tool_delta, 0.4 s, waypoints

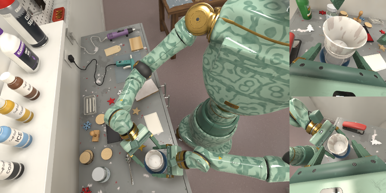R -61 660 99, 47 74 -48, -71 -1 -70, 86. L -44 756 86, -85 53 3, 5 1 100, 101. Camera 833, -11 87 48, 99 12 0

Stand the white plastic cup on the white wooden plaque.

R500501531500500500500 L500500505500500500467
